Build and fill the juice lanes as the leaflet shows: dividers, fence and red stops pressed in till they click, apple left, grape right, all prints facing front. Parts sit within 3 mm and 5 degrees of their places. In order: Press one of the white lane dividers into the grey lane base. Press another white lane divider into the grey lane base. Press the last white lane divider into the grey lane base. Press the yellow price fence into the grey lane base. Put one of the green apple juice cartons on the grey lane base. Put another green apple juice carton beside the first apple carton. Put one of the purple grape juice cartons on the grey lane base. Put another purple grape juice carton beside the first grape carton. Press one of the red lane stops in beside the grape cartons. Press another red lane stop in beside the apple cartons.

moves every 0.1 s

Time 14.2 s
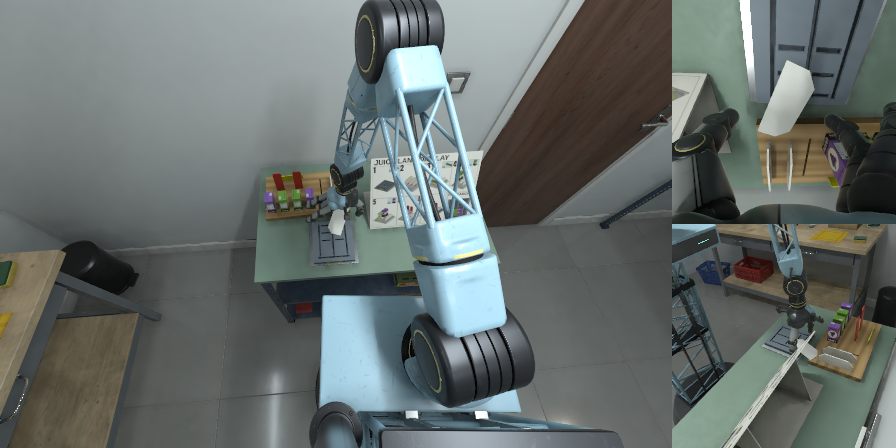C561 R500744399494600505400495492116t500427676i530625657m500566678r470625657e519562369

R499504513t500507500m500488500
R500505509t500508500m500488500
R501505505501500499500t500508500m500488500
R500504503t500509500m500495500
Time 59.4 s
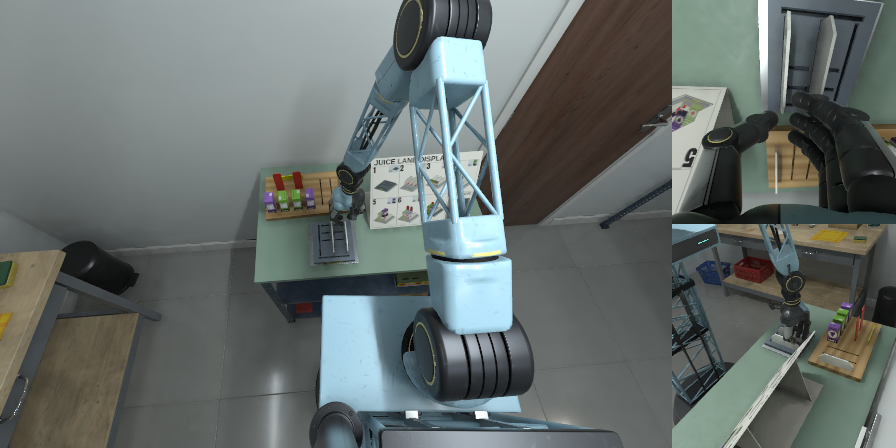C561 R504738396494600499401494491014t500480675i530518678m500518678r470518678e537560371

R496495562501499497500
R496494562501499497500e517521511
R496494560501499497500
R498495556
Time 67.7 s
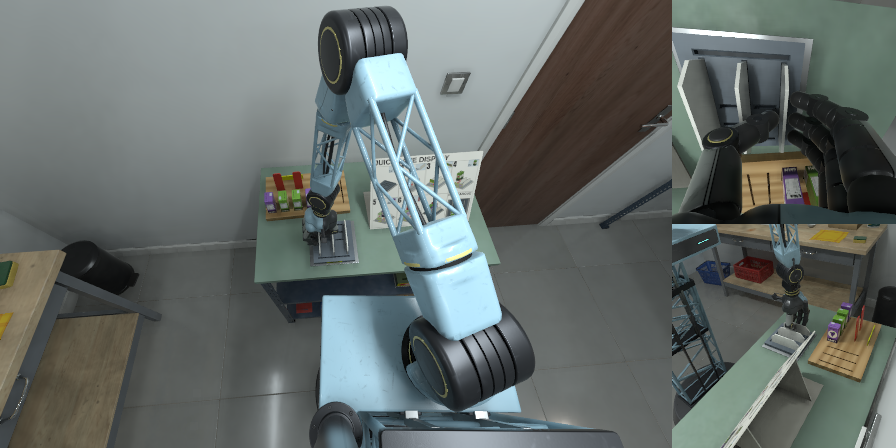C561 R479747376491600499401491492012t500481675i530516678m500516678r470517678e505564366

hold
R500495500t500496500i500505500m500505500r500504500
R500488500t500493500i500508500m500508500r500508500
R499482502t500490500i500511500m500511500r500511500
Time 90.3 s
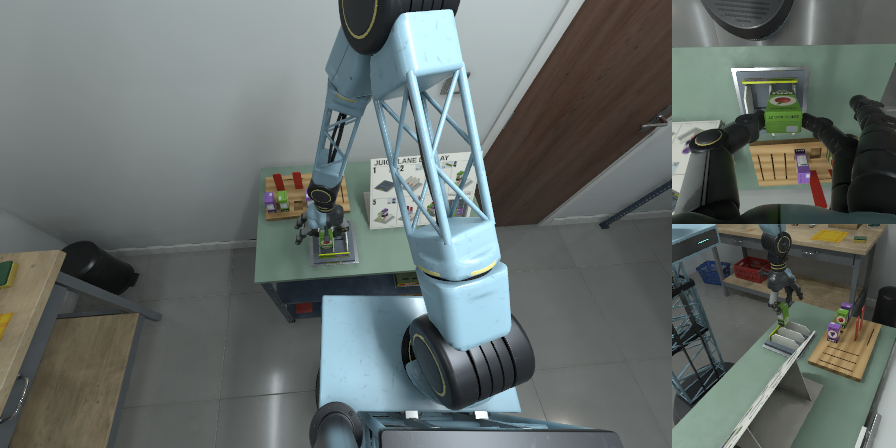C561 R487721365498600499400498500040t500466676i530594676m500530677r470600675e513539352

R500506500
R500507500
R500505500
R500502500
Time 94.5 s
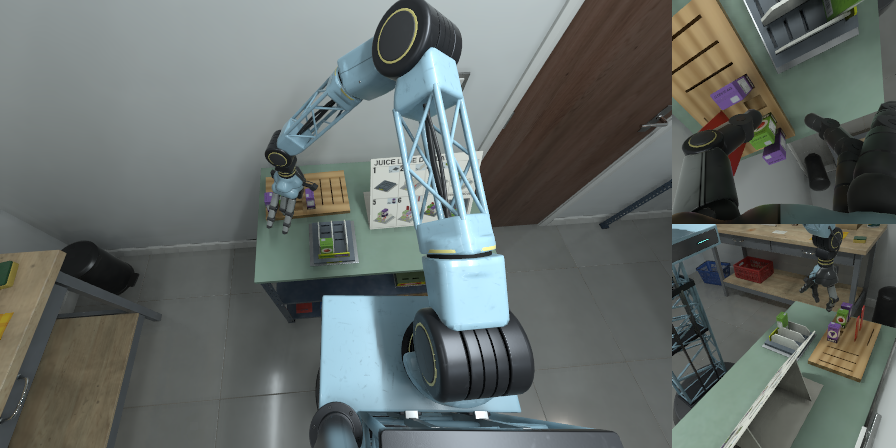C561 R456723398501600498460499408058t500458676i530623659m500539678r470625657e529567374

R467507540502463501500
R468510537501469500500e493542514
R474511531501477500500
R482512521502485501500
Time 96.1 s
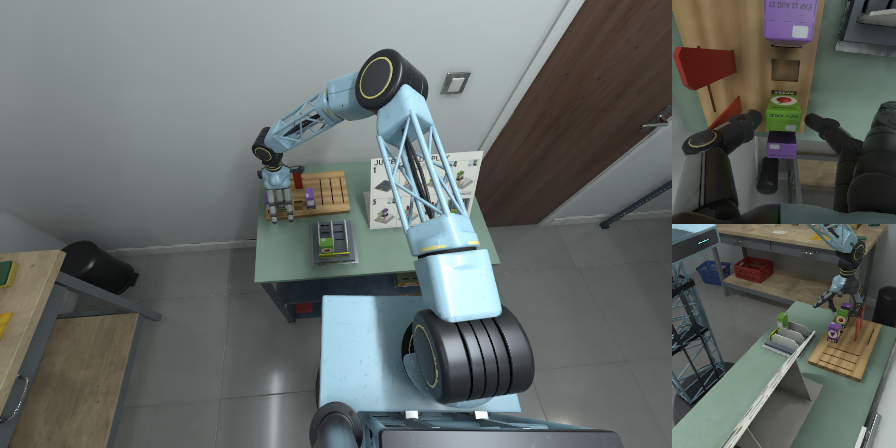C561 R442737415500600500512500401058t500458676i530623659m500539678r470625657e523592381

R500507500
hold
R500500500
Rt500501500i500502498m500499500
Rt500505500m500496500
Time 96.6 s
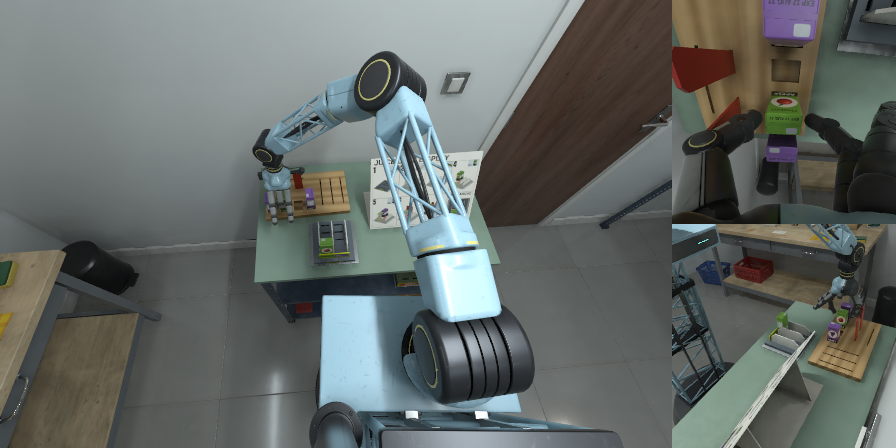C561 R442738416500600500512500401058t500458676i530622659m500539678r470625657e523593381

Rt500508500m500492500
Rt500511500m500490500
Rt500504499i500502498m500495499
Rt500501500i500503497m500500501
Rt500504499m500494499
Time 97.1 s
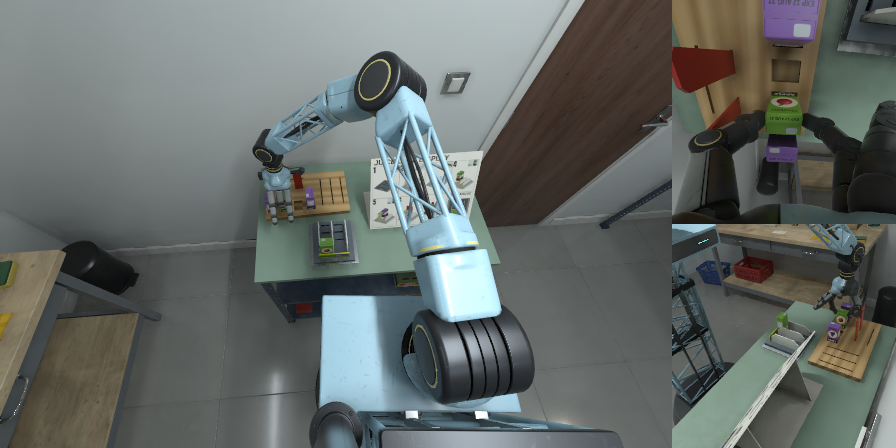C561 R442738416500600500512500401044t500465676i530621660m500533678r470625657e523593381

Rt500509498i500499500m500486497r500496503
Rt500514496i500496504m500478493r500492507
Ri500493505
Rt500514496i500494505r500492506
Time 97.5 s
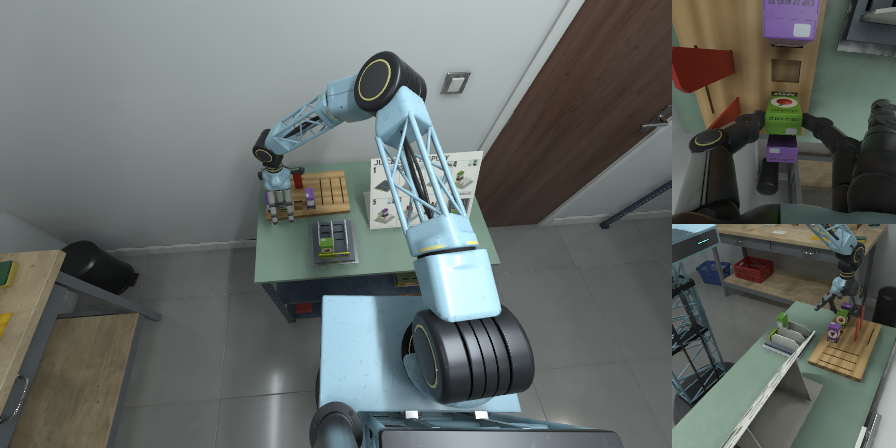C561 R442738416500600500512500401040t500467675i530614666m500530678r470618663e523593381

Ri500492505r500492506
Ri500492505r500492506
Ri500493505r500492505
R500496500i500492504
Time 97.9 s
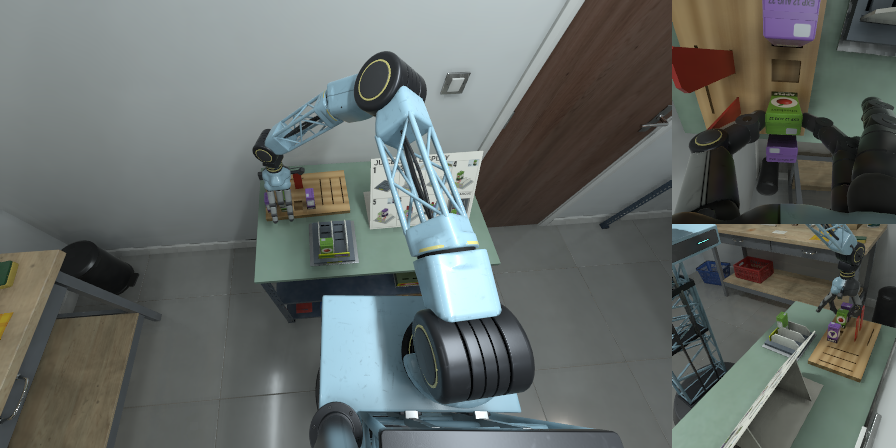C561 R442738416500600500512500401040t500467675i530607671m500530678r470608670e523593381

R500488500
R502479499500502500500i500499500r500495503
R505473497500505500500i500496502r500494503
R510468491500511500500i500495502e513471494
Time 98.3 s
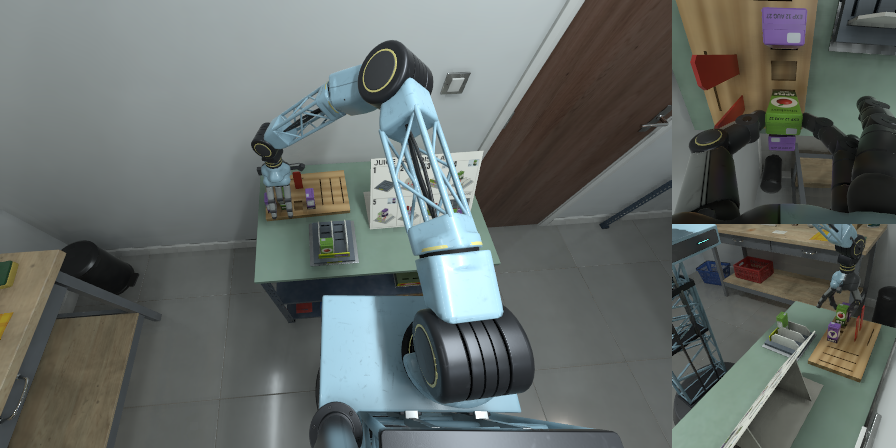C561 R443730415500600500507500400040t500467675i530601674m500530678r470601674e524588380

R518462484500520500500
R526459477500529500500r500496502
R532461473500535500500i500498501r500496502
R534469469499538500500
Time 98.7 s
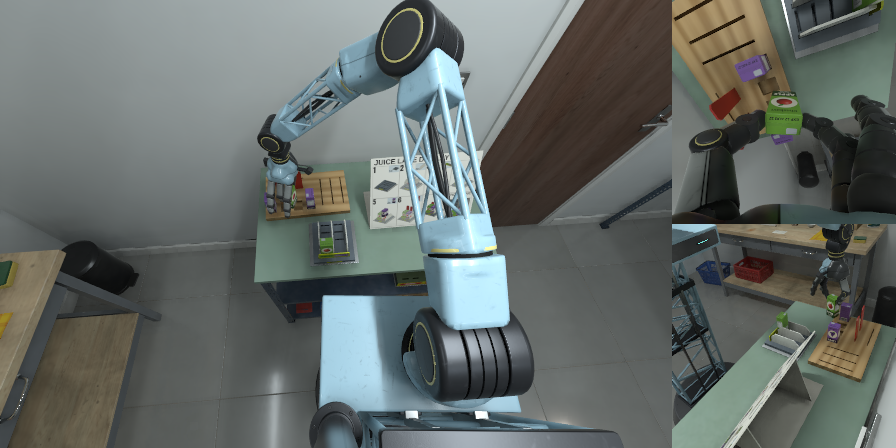C561 R453714406500600502466501406040t500467675i530595676m500530678r470597676e530568374

R535477468499539500500
R537485467499540500500
R537492465499539500500
R538500463499539500500
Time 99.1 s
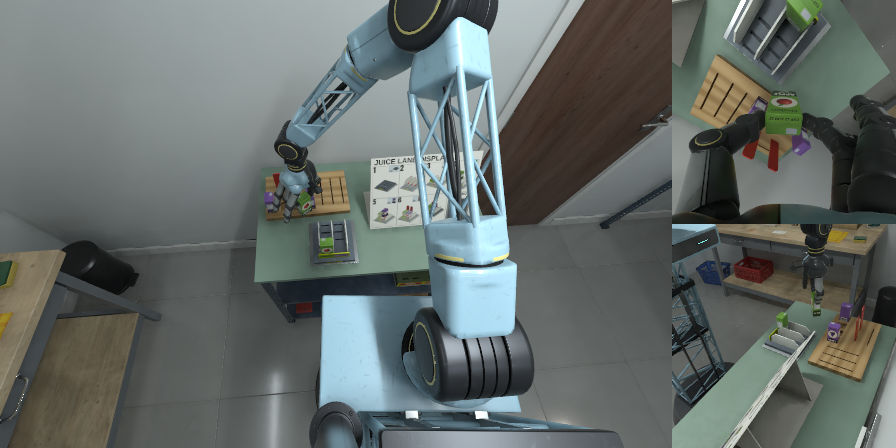C561 R468709392500600501421501438040t500467675i530595676m500530678r470596676e532549364

R539508462499539500500
R538514463498536500500
R534518466498530499500
R526519473499522499500
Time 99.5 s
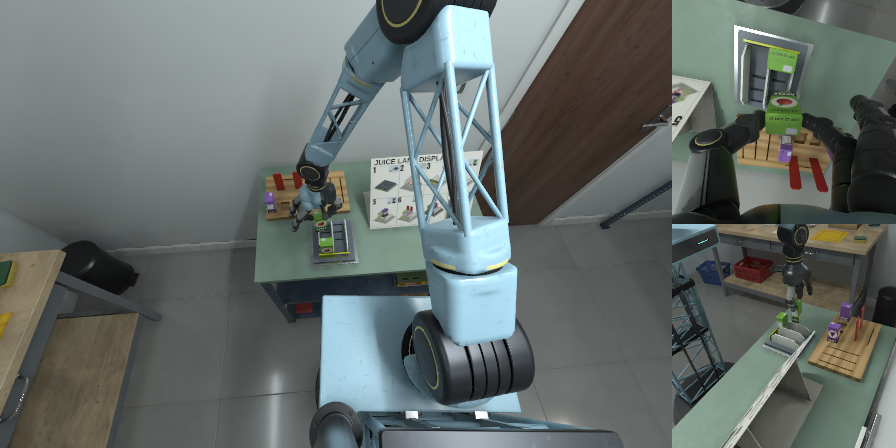C561 R482715378500600500402500482040t500467675i530594676m500530678r470596676e526540356

R516518481500514499500
R509513488500508499500
hold
R502501499
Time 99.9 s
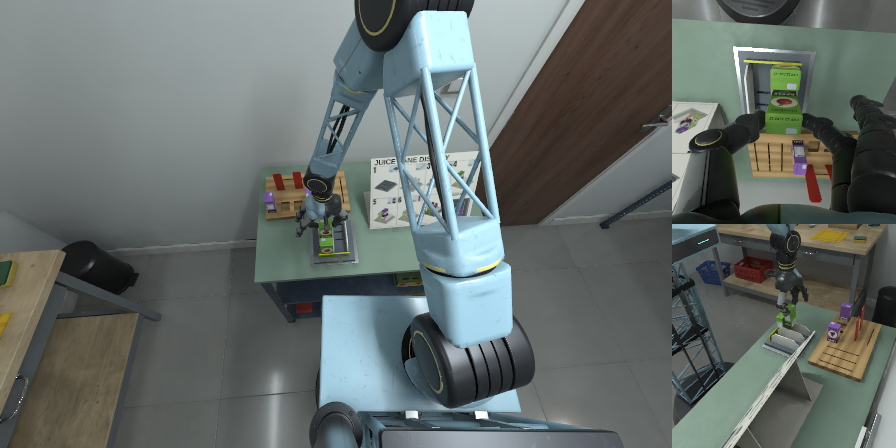C561 R486720374501600500400501492040t500467675i530594676m500530678r470596676e519541355

hold
hold
hold
hold
R501501498499500501500
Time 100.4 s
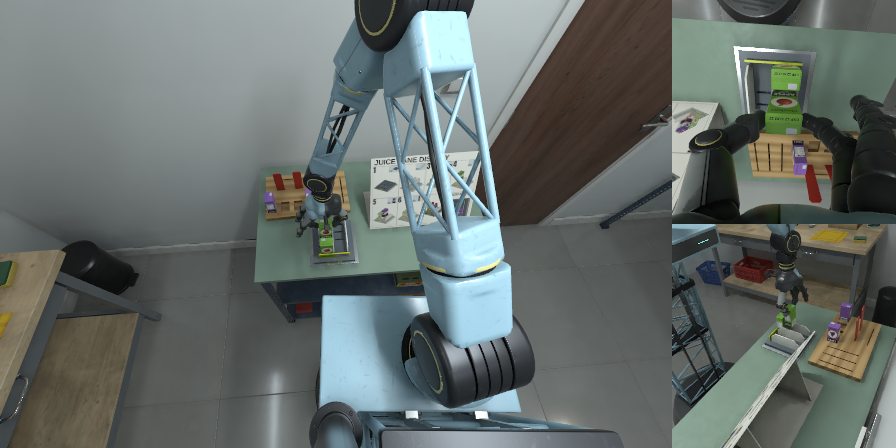C561 R486720374501600500400501492040t500467675i530594676m500530678r470596676e519541355

R501504497
R501505498
R499505499
R499506499
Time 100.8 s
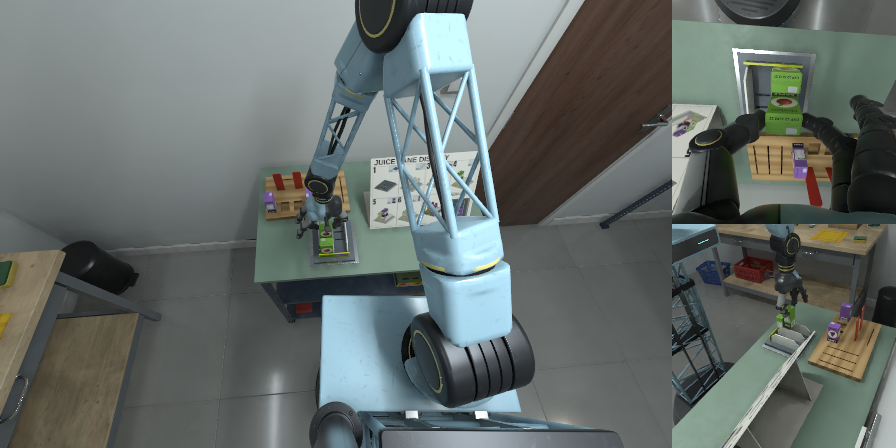C561 R486722373500600499400500492040t500467675i530594676m500530678r470596676e519542356

R500507500
R501505500
hold
hold
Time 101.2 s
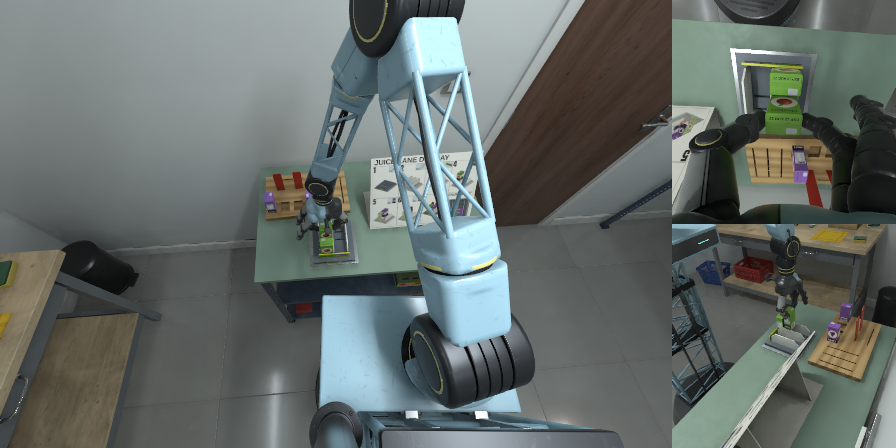C561 R486724373500600499400500492040t500467675i530594676m500530678r470596676e517544357

hold
hold
R500506500
R501513499
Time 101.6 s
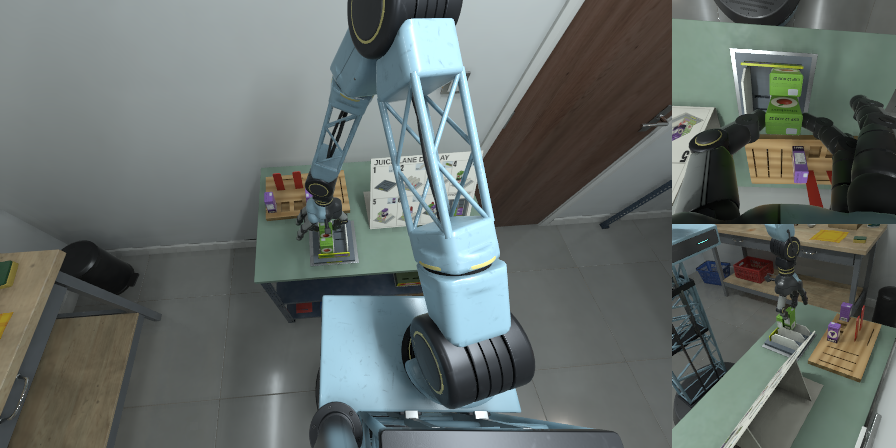C561 R486725373500600499400500492040t500467675i530594676m500530678r470596676e516545357

R501517498500500501500
R500517498
R500514496
R500511495
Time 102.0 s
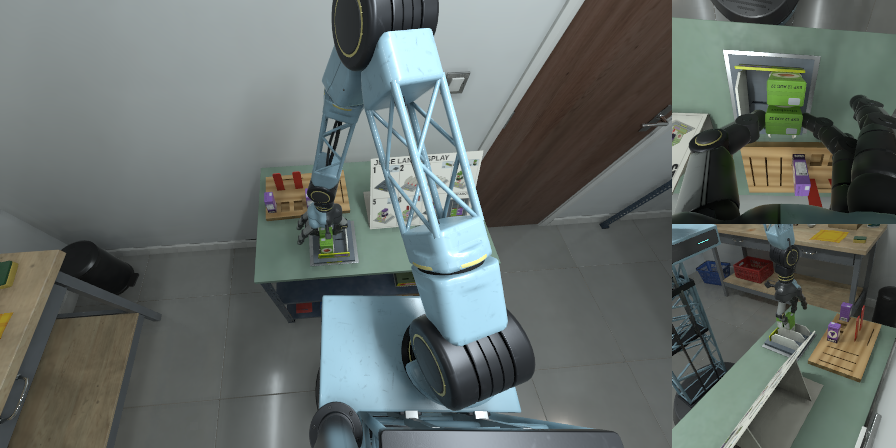C561 R486732372500600499400499492040t500467675i530594676m500530678r470596676e511550359

R500508496
R500506499
R500503500
R501501500
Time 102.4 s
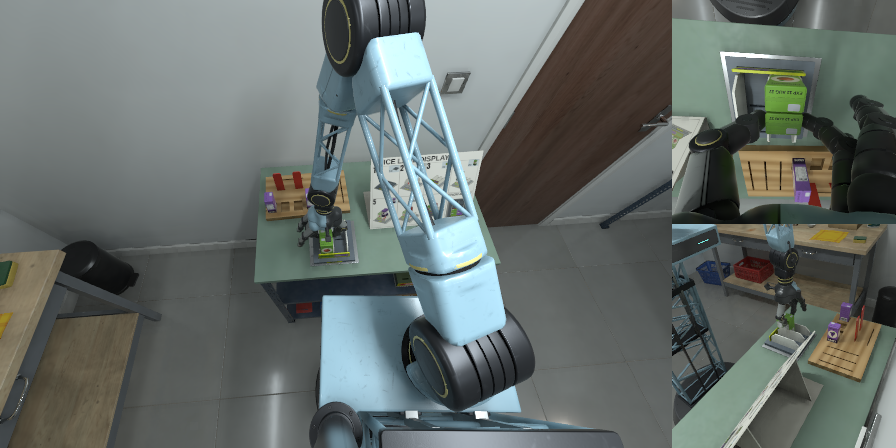C561 R486734371500600499400500492040t500467675i530594676m500530678r470596676e507552359

hold
hold
R500501500t500510498m500484495r500499500
Rt500503500m500494499
Rt500499500m500501500r500501500
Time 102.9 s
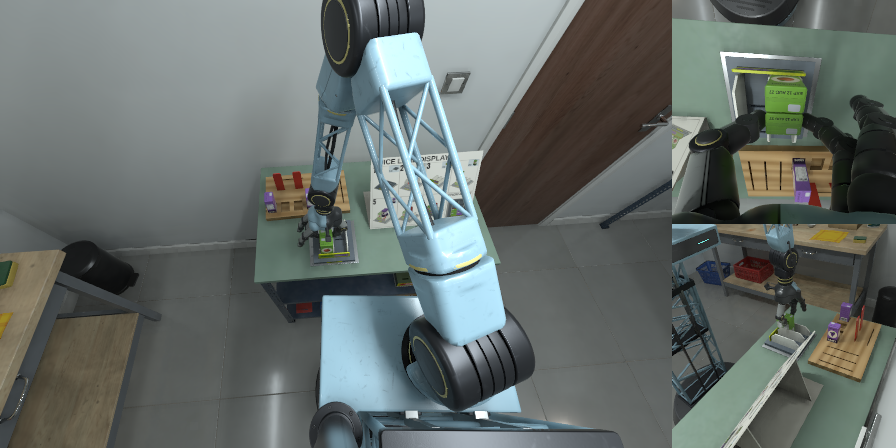C561 R486734371500600500400500492041t500467675i530594676m500531678r470595676e507552359

R500500500r500501500
Rt500499500
Rt500499500m500500499
Rt500497500m500502500
Rt500492500i500510495m500507500r500509495
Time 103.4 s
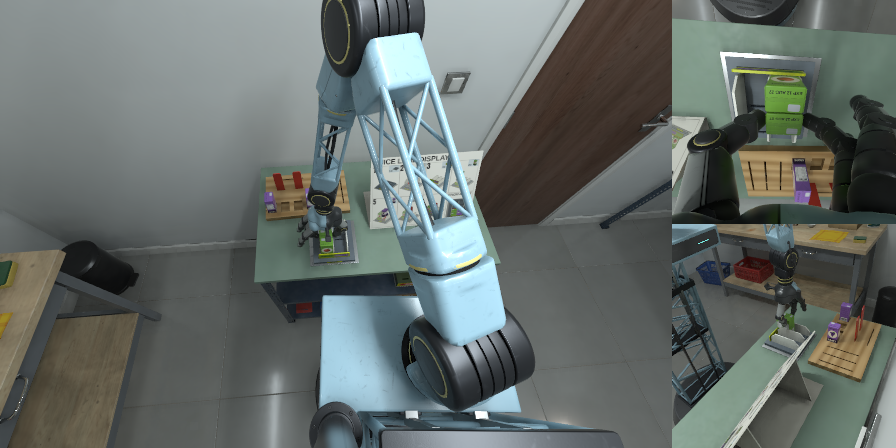C561 R486734371500600500400500492045t500464675i530594676m500533678r470596676e507552359

Ri500519490m500508500r500516491
Rt500495500i500520488m500505500r500521487
Rt500498500i500516489r500519487
R501495500i500511491
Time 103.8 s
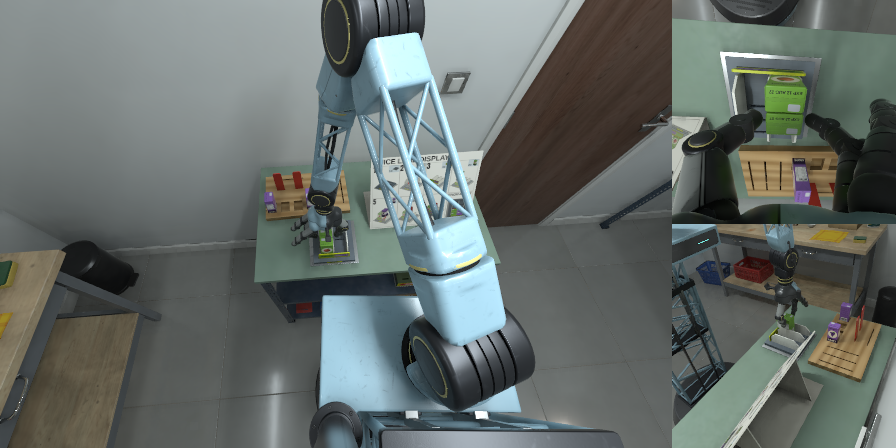C561 R486734371500600499400500492058t500458675i530616664m500540678r470619662e507552359

R501487500i500510492r500508493
R500479502500503500500
R499474505500507500500r500503497e529483498
R496469514499515500500r500504496e533482497
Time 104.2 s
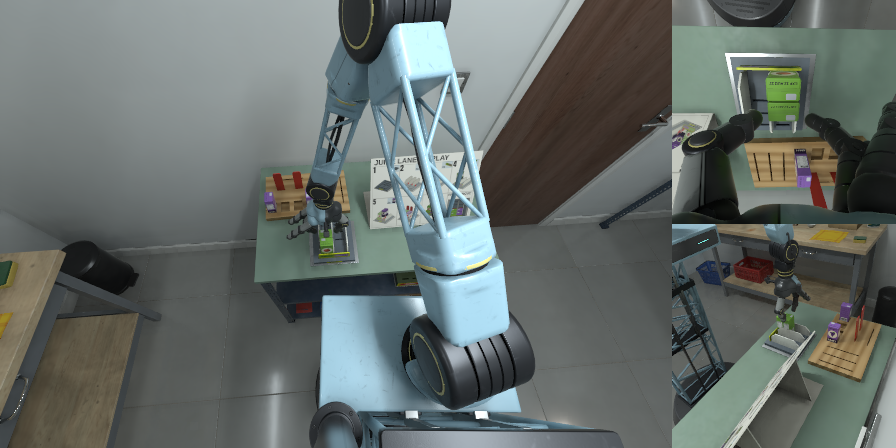C561 R486726373500600500400500498058t500458675i530624657m500540678r470621660e514546358

R493463525499525500500e532481495
R489462532500533500500e525483493
R487468536500537500500r500505496e515488494
R487477539500539500500
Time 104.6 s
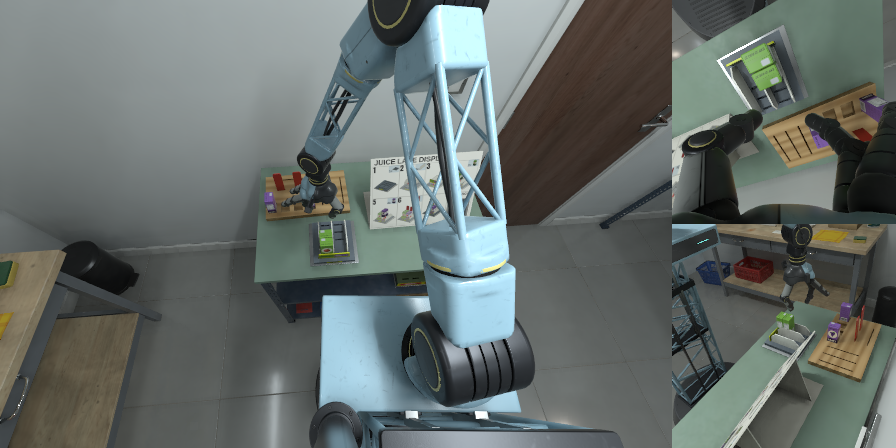C561 R481712386500600500410500544058t500458675i530624657m500540678r470623658e523539355

R486486541499540500500
R486495541500539500500r500501499
R486505541500539501500
R487514540501539501500
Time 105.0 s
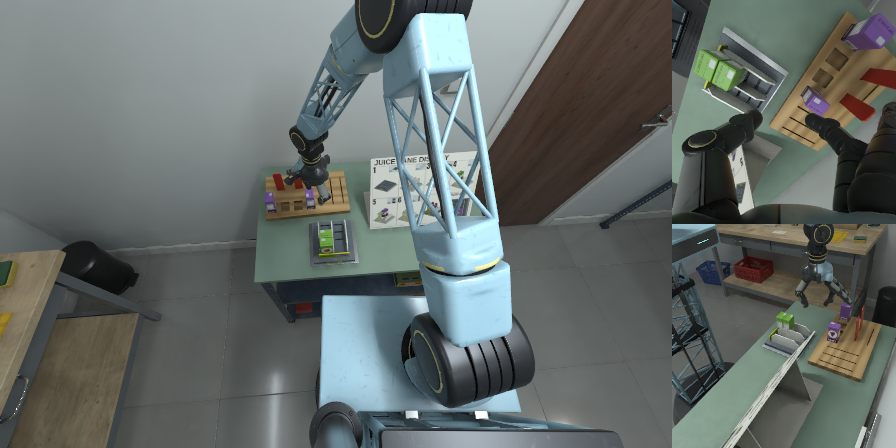C561 R476711402499600499448500585058t500458675i530624657m500540678r470625656e519542356

R487523539501539500500
R488530536501536500500
R490535531501532500500
R493533524501525500500
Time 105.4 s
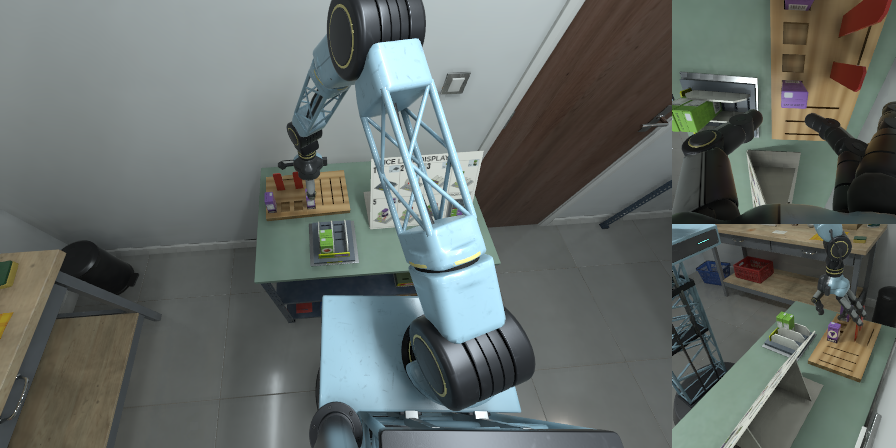C561 R471723416500600499495501600058t500458675i530624657m500540678r470625656e509556362

R496527515501516500500
R498517508501508500500
R500508503501503500500
hold
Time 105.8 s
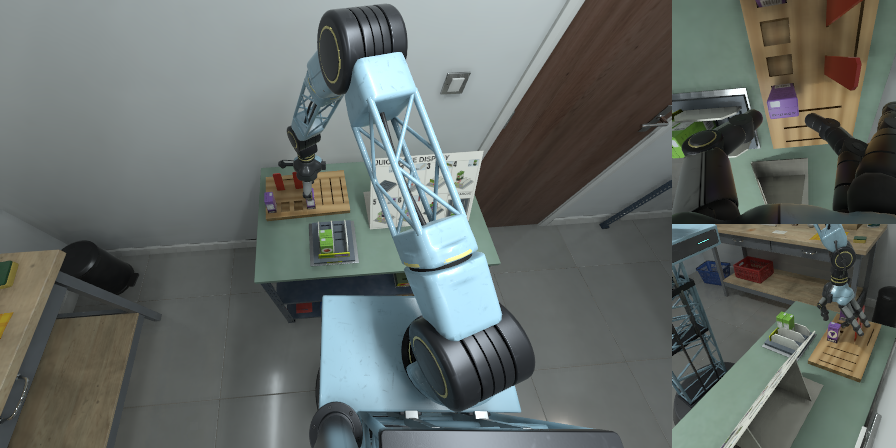C561 R470729419500600499506501600058t500458675i530624657m500540678r470625656e505563365

hold
hold
R500507499
R500514499
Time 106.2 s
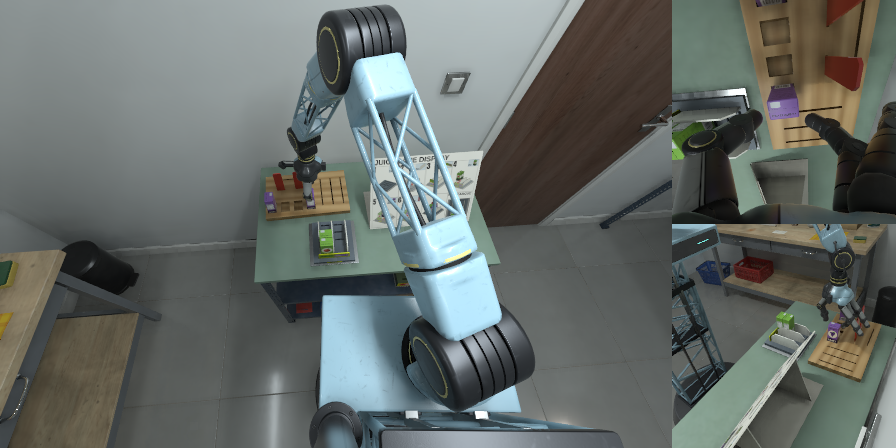C561 R470731419500600500506500600058t500458675i530624657m500540678r470625656e504564366

R500517499
R499513500
R500511499
R500510499
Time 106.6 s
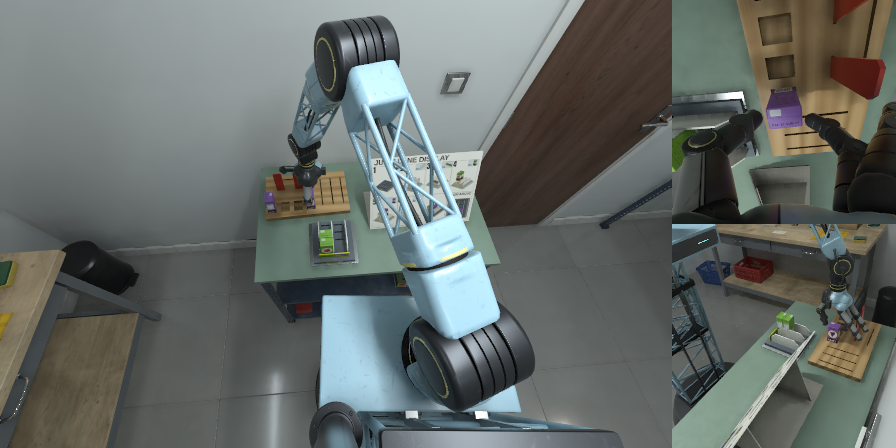C561 R470736419500600500506500600058t500458675i530624657m500540678r470625656e503568367

R500507500
hold
R501500500
Rt500501500m500499500
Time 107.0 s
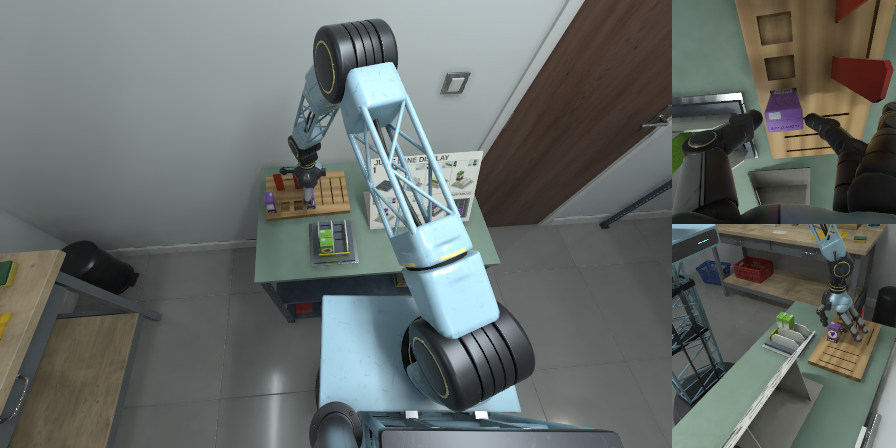C561 R470738419500600500506500600058t500458675i530624657m500540678r470625656e502570368

Rt500505500m500495500
Rt500508500m500492500
Rt500506500m500494500
Ri500499501m500495499r500498502
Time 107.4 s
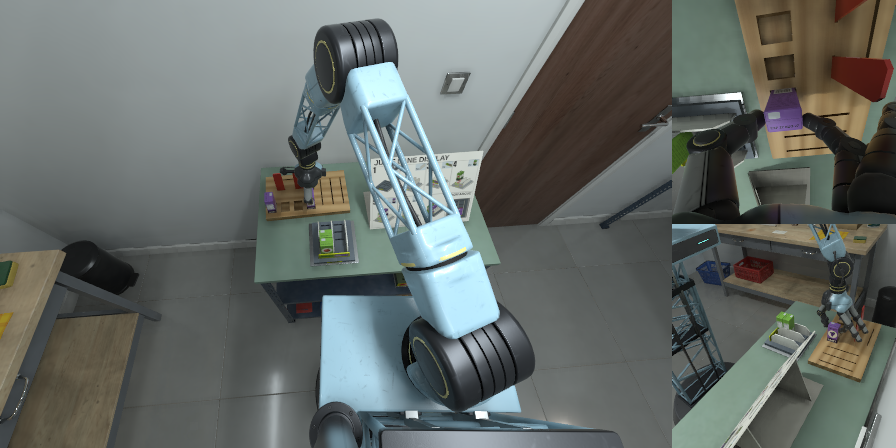C561 R470738419500600500506500600047t500464676i530624657m500534678r470625656e503570368

Rt500507498i500494505m500489497r500494505
Rt500511497i500493506m500481495r500493506
Rt500512497i500492506m500482495r500493506
Rt500513497i500492506m500481495r500492506
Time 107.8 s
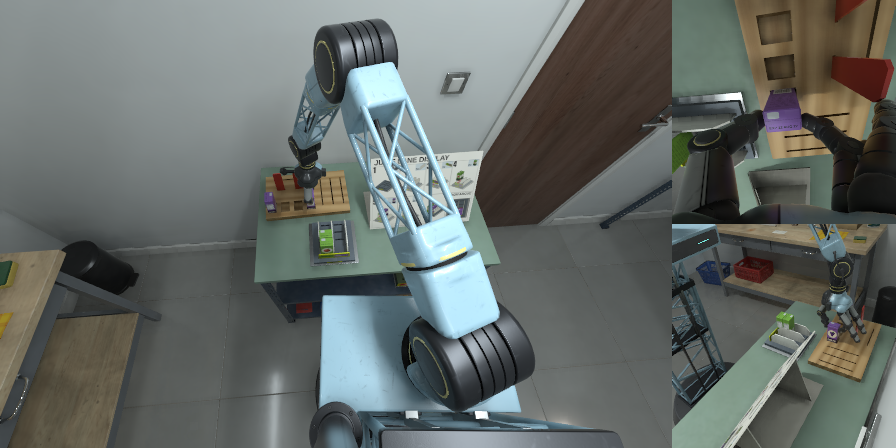C561 R470738419500600500506500600041t500466675i530617664m500530677r470618663e503570368

Rt500514497i500492506r500492506
Ri500492505r500492506
Rt500513497i500492505r500492505
Ri500492505r500492505
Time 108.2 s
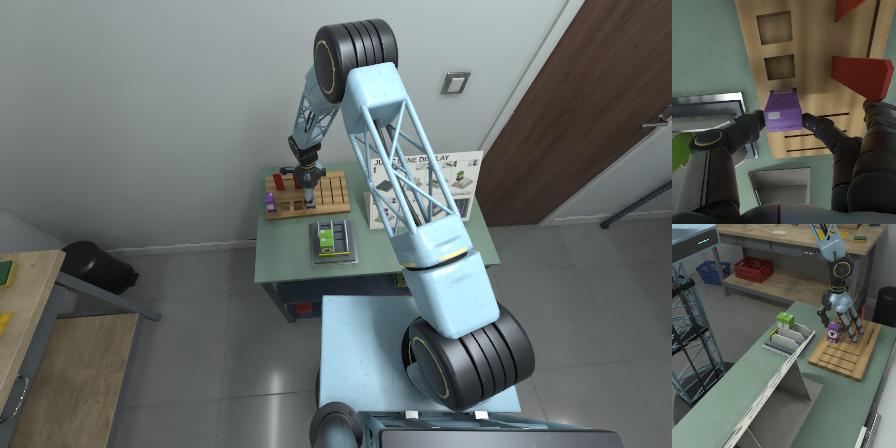C561 R470738419500600500506500600041t500467675i530608669m500531677r470610669e503570368

Ri500492505
R500495500i500492505r500494503
R500486500
R501475498501503500500i500497501m500480494r500495502
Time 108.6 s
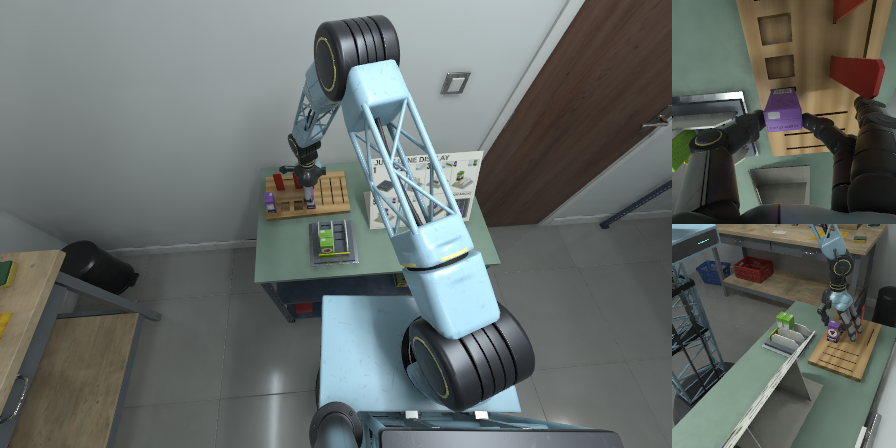C561 R470735419500600500506500600041t500467675i530599675m500531677r470601674e503568367

R504466496501509500500r500495502e507471488
R509458490500519500500r500495502e506463482
R515452483500531500500i500497501r500496502
R519453475500539501500
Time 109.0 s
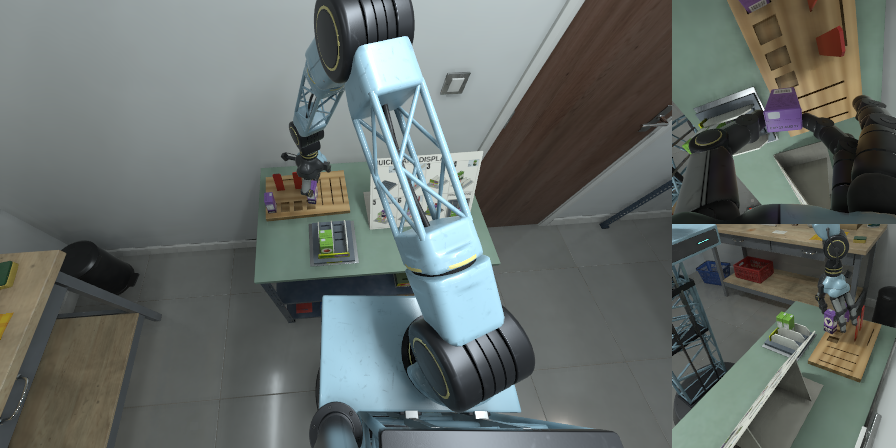C561 R474718414500600501538499593041t500467675i530597675m500531677r470596676e504554359

R523461469500542500500
R527474466499542500500
R528485464499542500500
R529496461499542500500
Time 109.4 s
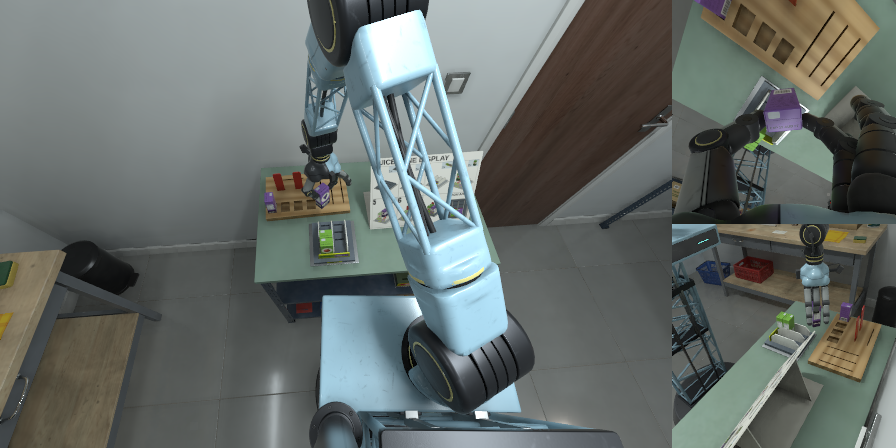C561 R485708400500600501583499555041t500467675i530595676m500531677r470595676e503538347

R529505459499542499500
R529515459499540499500
R527522462500536499500
R523524468500529499500
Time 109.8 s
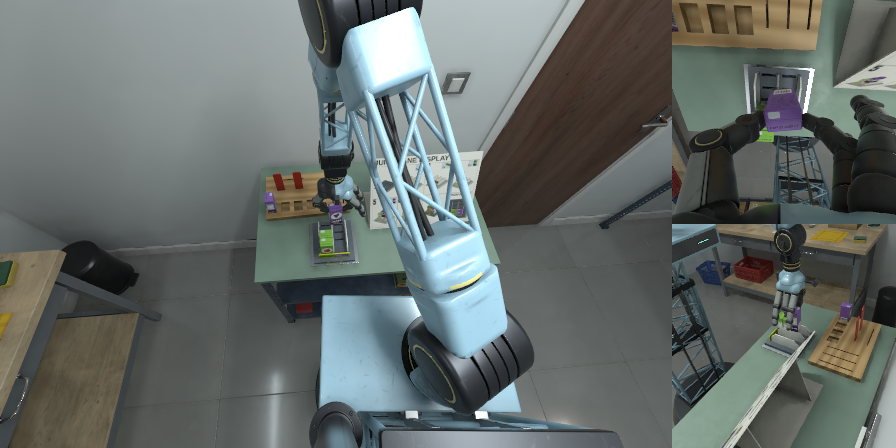C561 R496715384501600501600499504041t500467675i530595676m500531677r470595676e501536343

R515522477500519500500
R508515487499510500500
R503507495
hold
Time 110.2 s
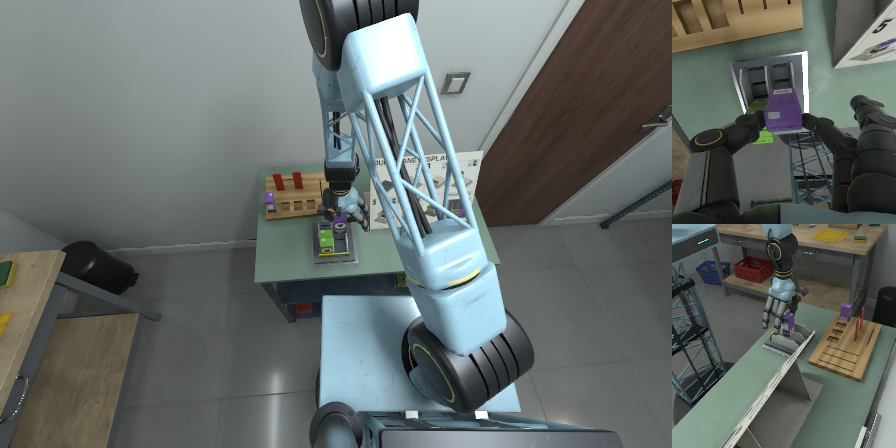C561 R499720379501600500600499490041t500467675i530595676m500531677r470595676e501539346

hold
hold
R499501500501500500500
R498502500501499501500
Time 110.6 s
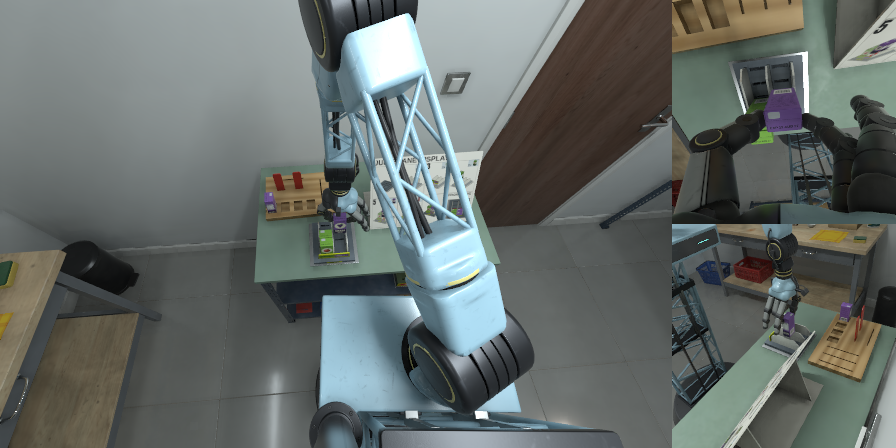C561 R499720379501600500600499490041t500467675i530595676m500531677r470595676e500540346

R498502499
R500503500
R500504499
R500505500
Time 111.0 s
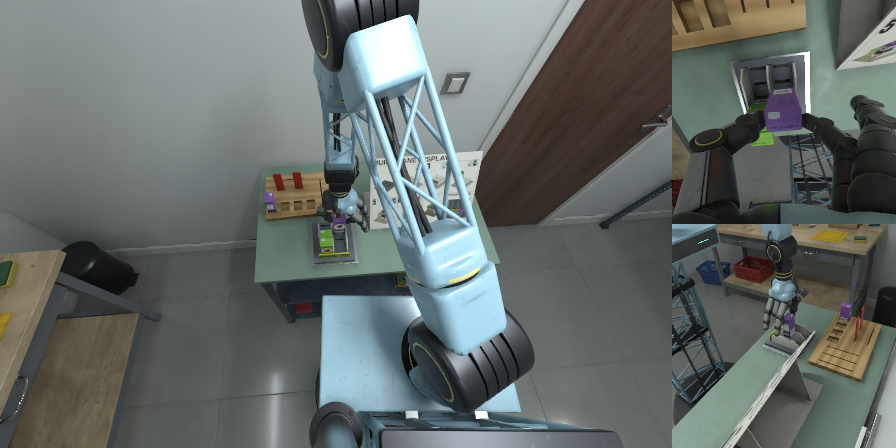C561 R498722379501600501600499491041t500467675i530595676m500531677r470595676e501541348

R500506500501500500500
R500507500
hold
R500501500
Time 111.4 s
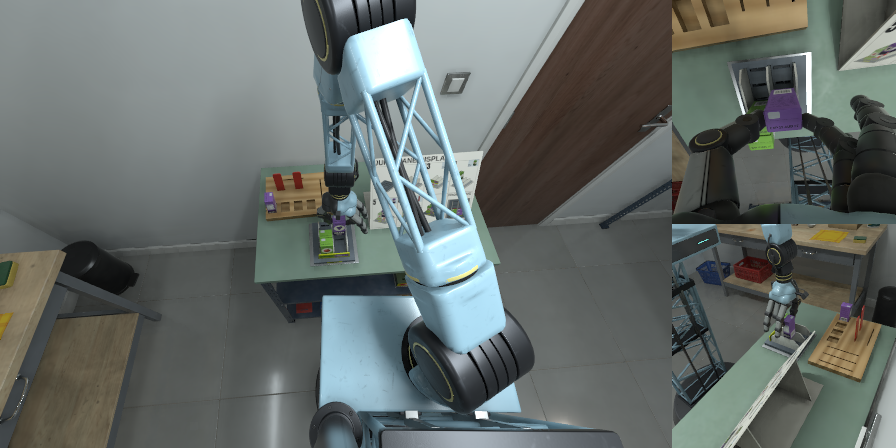C561 R498724379501600501600499491041t500467675i530595676m500531677r470595676e501543349

hold
hold
R501506500
R501513500499500500500
R501518500
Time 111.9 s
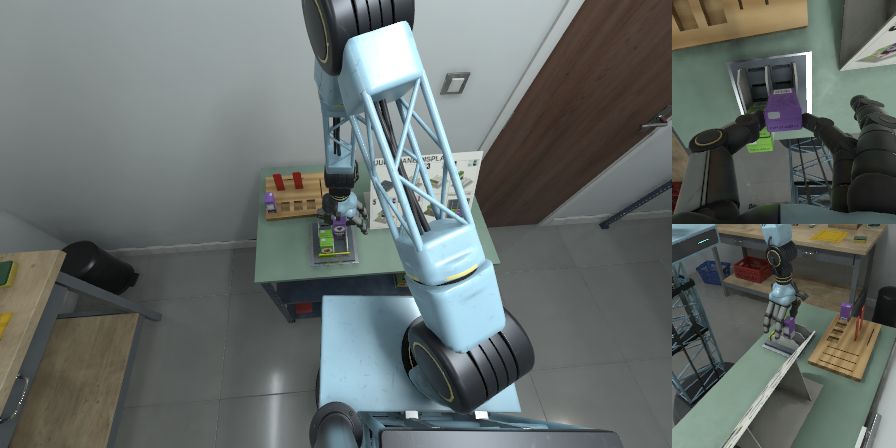C561 R499727379501600501600499491041t500467675i530595676m500531677r470595676e501545352

R500517501
R500515500
R500511499
R500508500
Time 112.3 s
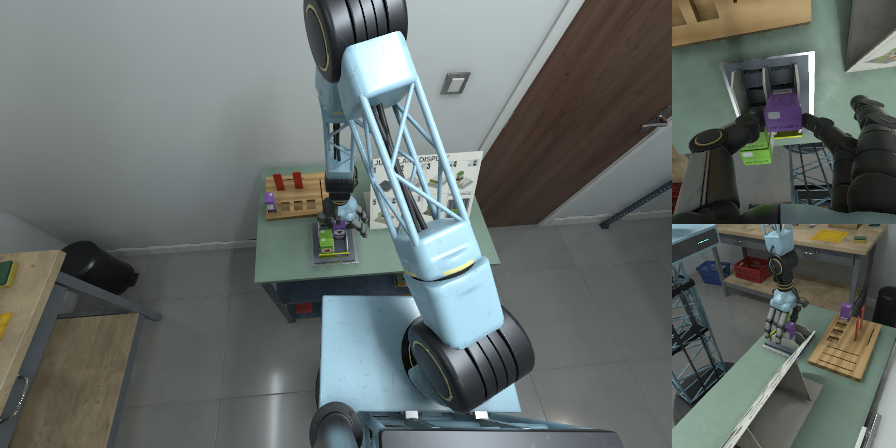C561 R499733379501600500600499491041t500467675i530595676m500531677r470595676e501550356

R500506500
hold
hold
R501502500t500509498m500485496
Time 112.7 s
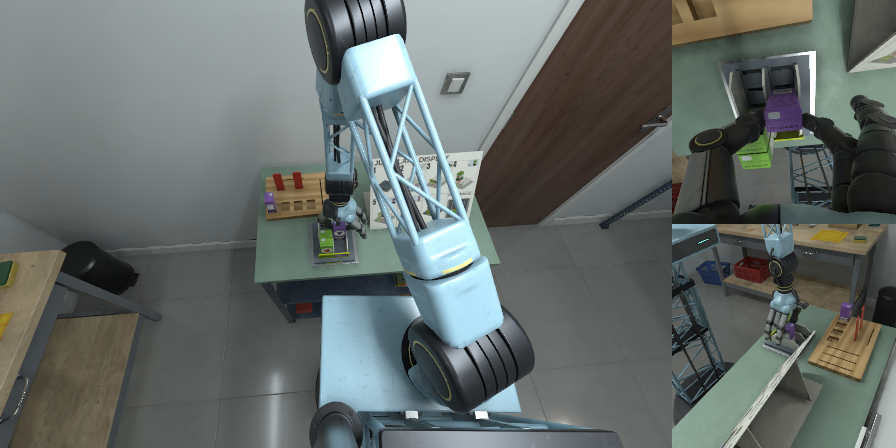C561 R499735379501600501600499491041t500467675i530595676m500531677r470595676e501552357

Rt500503499m500495499
Rt500499500m500501500
R500501500
Rt500499500m500501500
Rm500501500
Rt500497500m500502500
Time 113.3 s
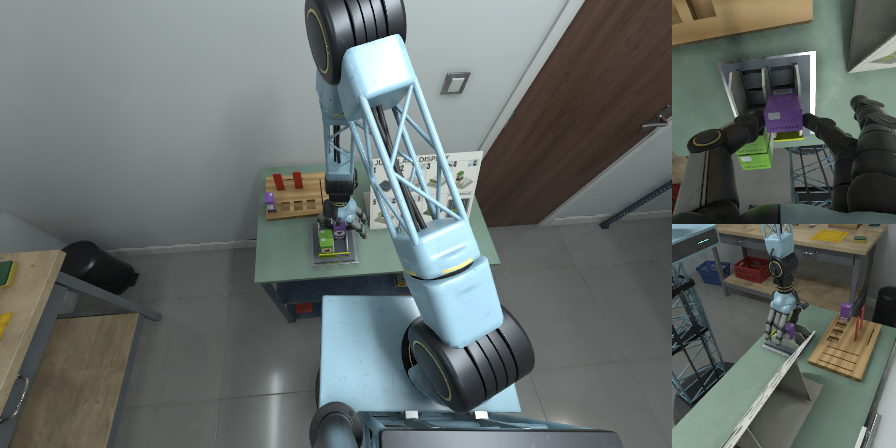C561 R499735379501600501600499491045t500465675i530595676m500534677r470595676e501552357

Rt500493500i500510495m500506500r500510495
Ri500517491r500517491
Ri500520488r500520488
Rt500498501i500516489r500516489
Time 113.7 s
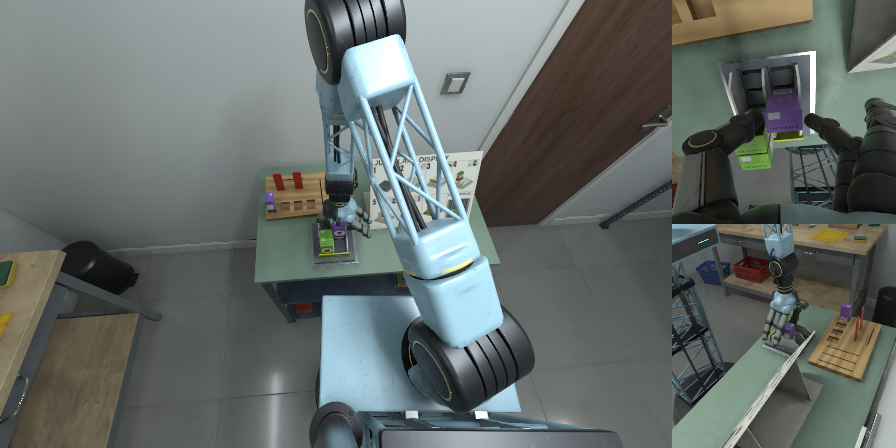C561 R499735379501600501600499491057t500459675i530612667m500539677r470612667e501552357

R500495500i500514490r500513490
R500487500i500510492m500500501r500510492
R498481501500501500500
R493480504500503500500
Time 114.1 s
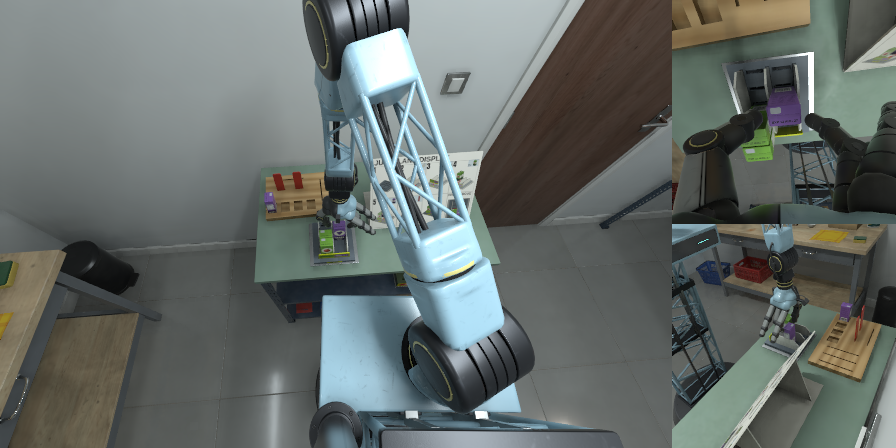C561 R498730380501600501600499490058t500458676i530624658m500539678r470623658e501548354

R481482510500508500500
R466483518500515500500i500501499r500501499
R454486523500522500500e457503475
R447489526500528500500e451510474
